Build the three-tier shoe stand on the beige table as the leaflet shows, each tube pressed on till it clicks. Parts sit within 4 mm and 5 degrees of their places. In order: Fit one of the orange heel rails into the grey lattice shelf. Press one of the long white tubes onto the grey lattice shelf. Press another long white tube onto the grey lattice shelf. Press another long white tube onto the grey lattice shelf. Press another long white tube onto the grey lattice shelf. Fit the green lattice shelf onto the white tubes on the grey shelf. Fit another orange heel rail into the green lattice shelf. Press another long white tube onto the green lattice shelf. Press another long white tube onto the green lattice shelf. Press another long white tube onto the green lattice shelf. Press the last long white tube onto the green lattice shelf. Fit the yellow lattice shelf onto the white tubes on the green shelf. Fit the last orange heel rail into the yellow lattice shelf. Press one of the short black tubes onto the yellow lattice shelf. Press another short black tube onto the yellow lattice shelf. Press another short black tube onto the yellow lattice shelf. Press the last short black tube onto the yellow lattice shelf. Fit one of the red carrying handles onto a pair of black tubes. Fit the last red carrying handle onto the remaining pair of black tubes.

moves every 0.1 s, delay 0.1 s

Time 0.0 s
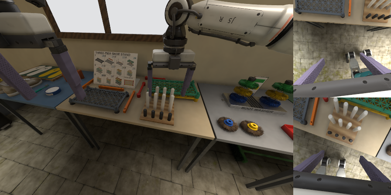C539 R521565333500600500600500500128e582509291 L438543301500600500600500500128e390483243 E500539

hold
R500498500 L500498500
R500492500e500492500 L500492500e500492500
R500483500e500483500 L500484500e500483500
R500477500e500478500 L500477500e500478500
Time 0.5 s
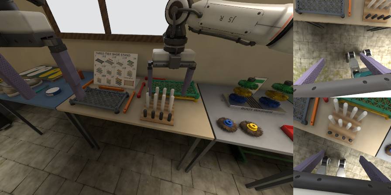C539 R521564333500600500600500500128e582510291 L438542301500600500600500500128e391484243 E500539

R500474500e499477500 L500473500e501477500
R500475500e499477500 L500475500e501478500
R500478500e499478500 L500478500e501479500
R500481500e500480500 L500481500e500480500
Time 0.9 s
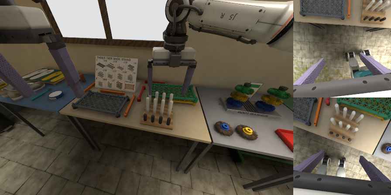C539 R521563333500600500600500500128e581508291 L438541301500600500600500500128e391483243 E500539

R500481500e500480500 L500481500e500480500
R500481500e500480500 L500481500e500480500
R500482500e501481500 L500482500e499481500
R500488500e502484501 L500488500e498482501
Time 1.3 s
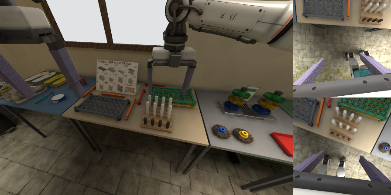C539 R521563333500600500600500500128e582508291 L438541301500600500600500500128e391483243 E500539

R500495500
L500500500
hold
hold
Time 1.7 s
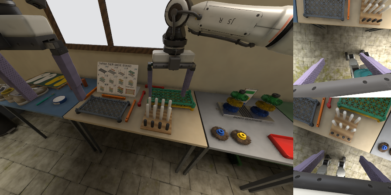C539 R521565333500600500600500500128e582509291 L438543301500600500600500500128e390484243 E500539

hold
B500500501
B500500506
B500500515
B500500525
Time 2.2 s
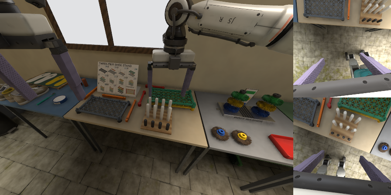C539 R521565333500600500600500500128e581509291 L438543301500600500600500500128e390483242 E500539

R499500500 B500500535
L499500500 B500500544
R499500500 B500500552
L499500499 B500500560
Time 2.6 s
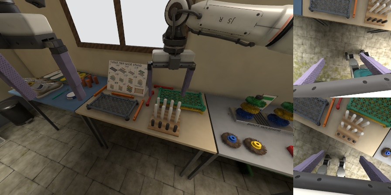C539 R520565333500600500600500500128e582509291 L438543301500600500600500500128e390484243 E500539

R499500500 B500500566
B500500570
B500500574
B500500577
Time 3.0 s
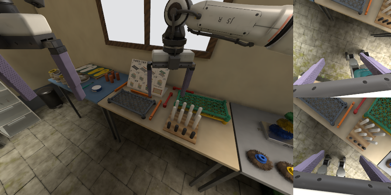C539 R520565333500600500600500500128e579509293 L438543300500600500600500500128e389484239 E500539

B500500578
B500500578
B500500577
B500500574
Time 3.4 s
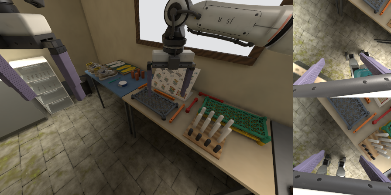C539 R520565333500600500600500500128e579509293 L438543300500600500600500500128e389484239 E500539

B500500570
B500500564
B500500558
B500500551
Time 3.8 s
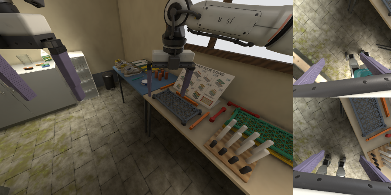C539 R520565333500600500600500500128e580509293 L438543300500600500600500500128e389484240 E500539

B500500542
B500500533
R501500500 B500500524
L501499501 B500500514
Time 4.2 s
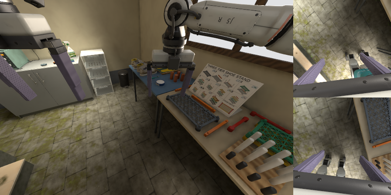C539 R520565333500600500600500500128e581509292 L438543300500600500600500500128e390484242 E500539

R501500500 B501500505
B506500500
R501500500 B514500499
B523500500
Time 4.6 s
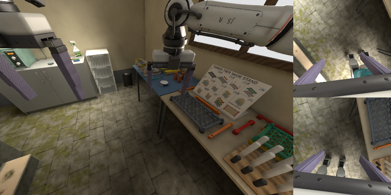C538 R521565333500600500600500500128e582509291 L438543301500600501600500500128e390484243 E500539

B532500500
B539500500
B546500500
B553500500
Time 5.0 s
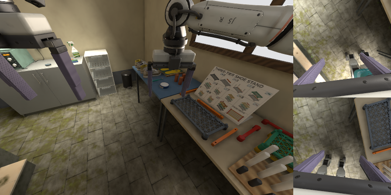C539 R521565333500600500600500500128e582509294 L438543301500600500600500500128e390484246 E500539

L500501501 B558500499
B562500499
B565500499
B567500500
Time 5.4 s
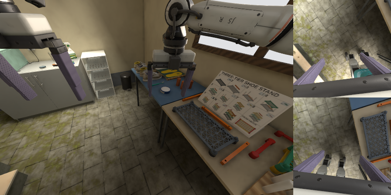C539 R521565333500600500600500500128e582509295 L438543301500600500600500500128e390483247 E500539

B568500500
B568500499
B566500499
B564500500
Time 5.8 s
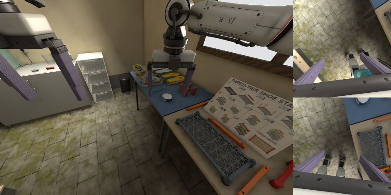C539 R521565333500600500600500500128e582509294 L438543301500600500600500500128e390483246 E500539

B561500500
B556500499
B550500499
B544500500
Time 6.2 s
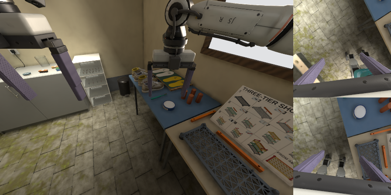C539 R521565333500600500600500500128e582509290 L438543301500600500600500500128e390483242 E500539

B537500500
B529500500
B520500500
B512500500
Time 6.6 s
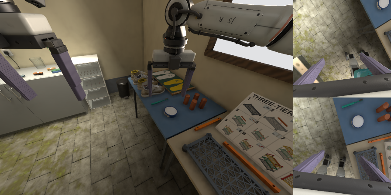C539 R521565333500600500600500500128e582509291 L438543301500600500600500500128e390483243 E500539

B504500498
B500500493
B499500484
B500500474
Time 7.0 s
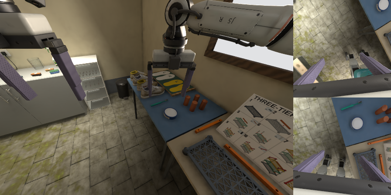C539 R521565333500600500600500500128e583509290 L438543301500600500600500500128e391484244 E500539

L501500501 B500500465
R501500501 L501500501 B500500456
B501500448
R501500499 L501500500 B501500441
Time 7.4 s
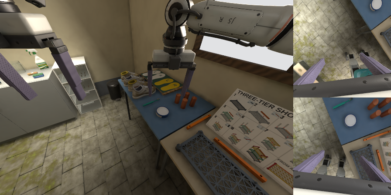C539 R521565333500600500600500500128e584509289 L438543301500600500600500500128e391483246 E500539

R501500500 B500500435
R501500500 L501500500 B500500429
B500500425
B500500423
